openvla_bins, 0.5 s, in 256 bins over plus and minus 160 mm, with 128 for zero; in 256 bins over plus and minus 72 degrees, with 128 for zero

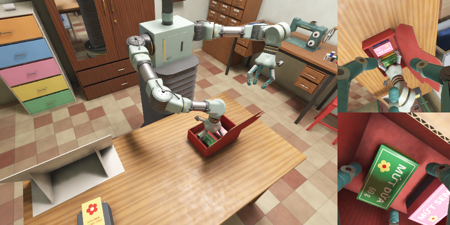R 235 141 1035, 0 70 71, 83 -40 39, 112, tips 0 -64 147, 55 32 146, -55 32 147. L 441 -145 902, -20 88 43, 67 44 -60, 59, tips 0 38 146, 32 -18 146, -32 -19 146. Base. Camera 876, 1 -70 -71

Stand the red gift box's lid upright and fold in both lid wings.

125 88 85 127 124 122 201 128 128 128 128 128 128 128 128 128 128 128 128 128 128 128 106 128 128 128 128 128 128 128 128 128 128 128 128
